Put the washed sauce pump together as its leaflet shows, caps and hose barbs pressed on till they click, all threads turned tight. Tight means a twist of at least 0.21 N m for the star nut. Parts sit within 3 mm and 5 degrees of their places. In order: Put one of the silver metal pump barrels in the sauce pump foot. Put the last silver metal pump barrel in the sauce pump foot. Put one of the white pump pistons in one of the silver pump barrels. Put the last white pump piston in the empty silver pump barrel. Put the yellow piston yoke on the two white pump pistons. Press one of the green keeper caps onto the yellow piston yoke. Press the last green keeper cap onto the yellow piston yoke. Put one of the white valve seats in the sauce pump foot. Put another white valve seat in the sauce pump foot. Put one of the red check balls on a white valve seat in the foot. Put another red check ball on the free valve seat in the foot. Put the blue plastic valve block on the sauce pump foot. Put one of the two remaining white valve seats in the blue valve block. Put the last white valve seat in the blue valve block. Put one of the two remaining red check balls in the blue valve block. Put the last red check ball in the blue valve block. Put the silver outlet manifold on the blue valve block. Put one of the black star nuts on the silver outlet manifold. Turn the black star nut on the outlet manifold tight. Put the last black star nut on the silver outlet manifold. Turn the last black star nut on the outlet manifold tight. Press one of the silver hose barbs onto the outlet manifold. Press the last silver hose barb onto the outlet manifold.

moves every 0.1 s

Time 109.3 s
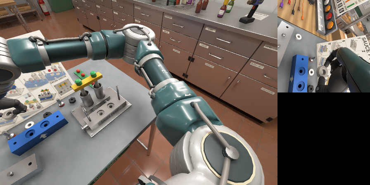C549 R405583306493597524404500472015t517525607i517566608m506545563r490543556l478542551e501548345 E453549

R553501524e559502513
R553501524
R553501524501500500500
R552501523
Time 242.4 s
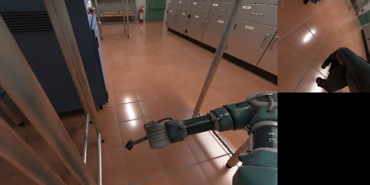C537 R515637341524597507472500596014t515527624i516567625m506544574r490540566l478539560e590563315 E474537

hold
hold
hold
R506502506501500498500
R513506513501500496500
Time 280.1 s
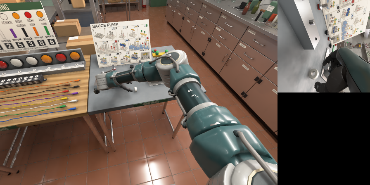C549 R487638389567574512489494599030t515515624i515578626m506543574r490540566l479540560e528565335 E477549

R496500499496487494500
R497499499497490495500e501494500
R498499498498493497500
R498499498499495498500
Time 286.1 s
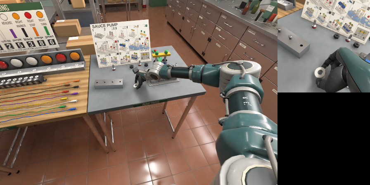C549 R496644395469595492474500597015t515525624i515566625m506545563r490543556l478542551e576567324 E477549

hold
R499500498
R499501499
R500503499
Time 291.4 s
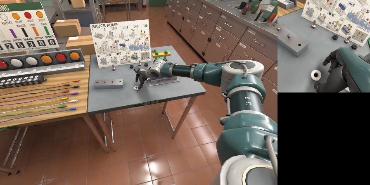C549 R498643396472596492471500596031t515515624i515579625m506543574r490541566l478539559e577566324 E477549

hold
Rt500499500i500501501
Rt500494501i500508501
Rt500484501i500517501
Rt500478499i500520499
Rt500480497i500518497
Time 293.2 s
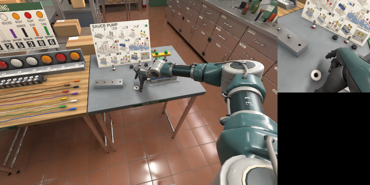C549 R498643396472596492471500596071t515488623i515606623m506543574r490541566l478539559e577566324 E477549

R498501498502496496500t500513501i500484501
R496502497503494492500t500514500i500483496
R494503497504493490500t500512495i500487490
R493503496505492488500t500511488i501488483
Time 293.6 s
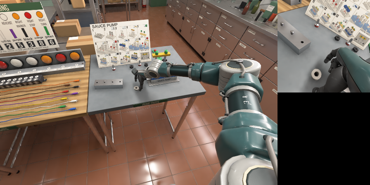C549 R497644395481598494464499593045t515504623i515585620m506543574r490541566l478539559e574566325 E477549

R494504496505492488500t501511484i501495491
R495504496504493490500t500505491i501497493e489496506
R496503497503494492500t500505493
R497501498503496494500t499502500i500498499m500500499r500500499
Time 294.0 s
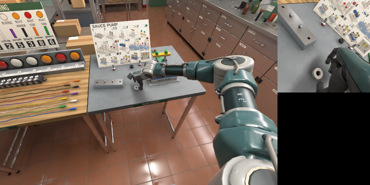C549 R496645395495600498456500590032t516514610i516578609m506543574r490541566l478539559e571564328 E477549

R497501497502497496500t500501498i500499499m500501500r500499500
Rt500501500
R500500498500499499500t500504499i500497499m500500498r500500499l501500499
Rt501501499i500501500m500500501r500501500l501500500
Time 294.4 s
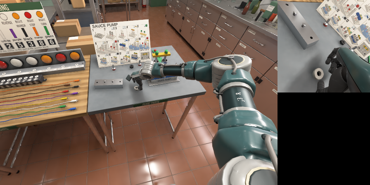C549 R496646395500600500453500588028t515517608i516576607m506544574r490540566l479539559e570564328 E477549

Ri500501500m500500501
R499499499r500500501l500500501
R499502499t500500499i500499500
R500507499
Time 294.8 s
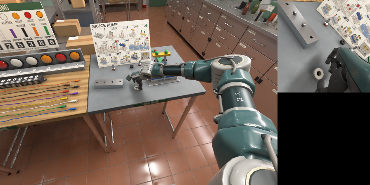C549 R496646395500600500452500588028t516517607i516577607m506544575r490540566l479539559e569564328 E477549

R500512499
R500514499
R499513499
R499510498
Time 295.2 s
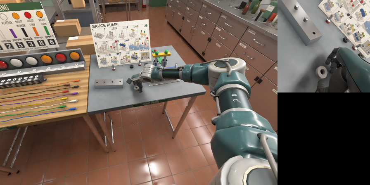C549 R496652395500600500452500588027t516517606i516576607m506544575r490540566l479539560e568567328 E477549

R500506499
R500502499
hold
hold
Rt501505500i501495500
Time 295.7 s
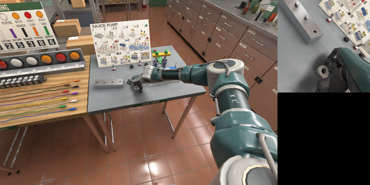C549 R496653395500600500452500588027t516518606i516576607m506544575r490540566l479539560e568568328 E477549

Rt501511500i501489500
Rt501511500i501488500
Ri501489500
Rt500499500i500500499
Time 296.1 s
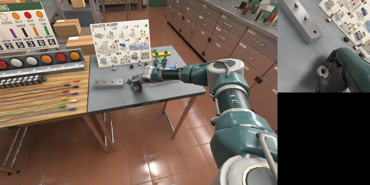C549 R496653395500600500452500588015t517525607i517567609m506544575r490540566l479539560e568568328 E477549

Rt499497499i500498498m500500498r500500499l500500499
Rt500500498i501496497m500500497r500500497l500500497
Rt500502498m500500497l501500497
R500494498t501505499i501494499m500500497r500500497
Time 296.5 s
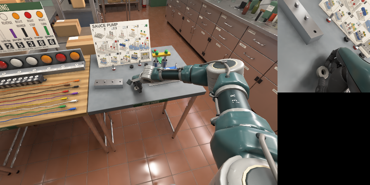C549 R496653395500600500452500588016t517524606i518566607m506544572r490540563l479539557e568568328 E477549

R499485498t501506499i501494499m500500497r500500497l501501498
R499470499t500506498i501493498m500500497l500500498
R499457499i501492497m500500497r500500497l500500498e510479498
R502448498m500500497r500500497l500500498e511475498
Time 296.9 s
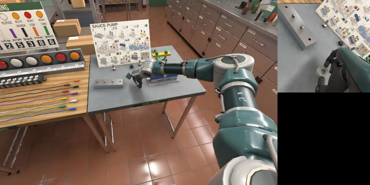C549 R496640395500600500453500588015t518525607i517566608m506544568r490540560l479540554e570563328 E477549

R506443498e516474494
R516446498m500500497r500501497l500501498e520478491
R529454498e527483487
R542469501500499500500
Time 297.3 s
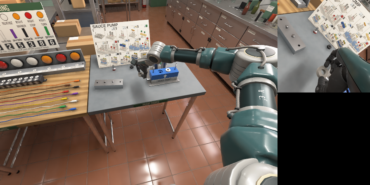C549 R503623395500600500453500588015t518525607i517566608m506544565r490541557l479541552e579554324 E477549

R551484505m500501498r499501499l500501499
R553495514
R548500526
R540503536r500502499e496502504
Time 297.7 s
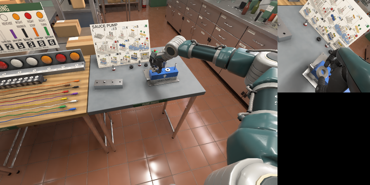C549 R523619401500600500452500588015t518525607i517566608m506545563r490542557l478541551e587554318 E477549

R532507541
R524514536
R515523524
R508525512
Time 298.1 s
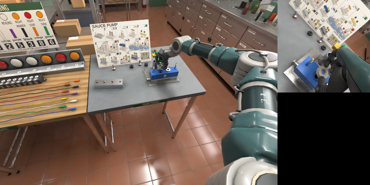C549 R534626416500600499452501588015t518525607i517566608m506545563r490543556l478542551e581557322 E477549

R503521504
R501512500501500500500
R499505498
hold
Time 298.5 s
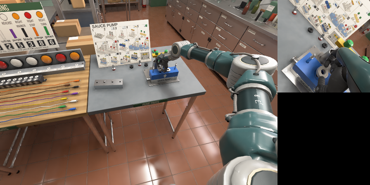C549 R535631417500600500452500588015t518525607i517566608m506545563r490543556l478542551e579561323 E477549

R499499498
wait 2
R499500498
R500500498500500501500
R500500497499500501500
R500500497499500501500
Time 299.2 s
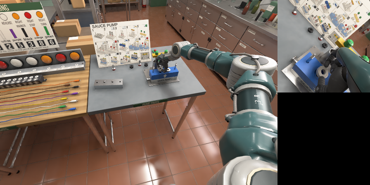C549 R535631417499600499452500588015t518525607i517566608m506545563r490543556l478542551e579561323 E477549

R499500497499500501500
R500501498499500501500
R500500498499500501500
R500500497499500501500
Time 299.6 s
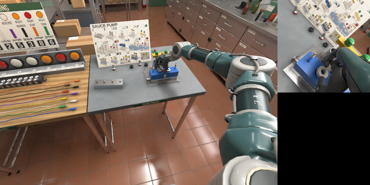C549 R535632417498600498452501588015t518525607i517566608m506545563r490543556l478542551e579562323 E477549

R500500497
R500502498
R499502498
R499502498
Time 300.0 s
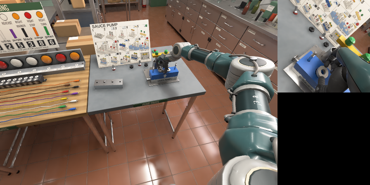C549 R535633416497600497452501588015t518525607i517566608m506545563r490543556l478542551e579562323 E477549

R500502498
R500502498
R499502498
R499502498
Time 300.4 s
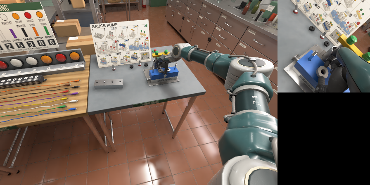C549 R535634416497600497452501588015t518525607i517566608m506545563r490543556l478542551e579563323 E477549

R499502498
R499502498
hold
hold
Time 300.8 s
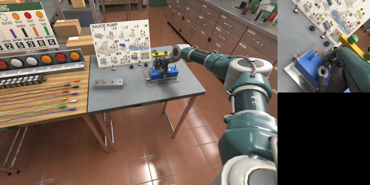C549 R535635417497600497452501588015t518525607i517566608m506545563r490543556l478542551e579563323 E477549

Rt499502499i501495499
Rt500499500i500499500
Ri500501500
Rt500498500i500502500
Rt500497500i500503500
Rt500497500i500504500
Rt497493501i498509500m500499504r500498503l500499502
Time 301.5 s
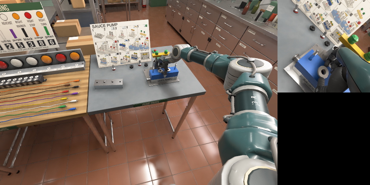C549 R535635417497600497452501588020t518522607i517568608m506545563r490543556l478542551e578563323 E477549

Rt496493500i498510500m500499506r500497504l501497503
Ri498509500m500500506r500498506l501498505
Rm500500506
R502497498t502501500i500500499m500500506r500500506l500500505
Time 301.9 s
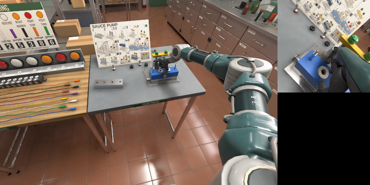C549 R535635417497600497452501588030t514516607i516579607m506544570r490540562l479539556e579563323 E477549

R507491496t502504499i501495499m500499503r500500503l500500503
R516483493501499500500t502507499i501492499m500500498r500500499l500501499
R526477489502498499500t501507499i501493499m500500497l501500497
R534476486502497498500t501500500i500500501m500500502r500500502l500500501e524487484
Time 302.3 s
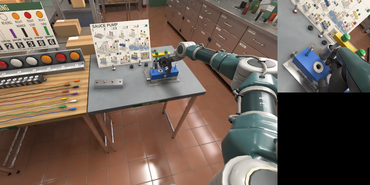C549 R541630414498600498451501587020t516522606i517572606m506544571r490540563l479540557e584561320 E477549

R525484489t500498500i500500501e516491488
R510493495501499499500t500496500i500501501l500500503
Rt500498500
Rt500502500i500497499m500500499r500500499l501500499
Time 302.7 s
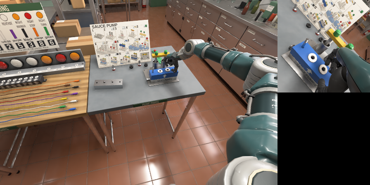C549 R547627412499600499449500586023t517519606i517572607m506544574r490540566l479539560e588559317 E477549

Rt500505499i501495498m500500497r500500497l501500497
Rt500506499i501494498
R504497496t500500501i499503501m500500501r500500501l500500501
R515491493501499499500i499505502
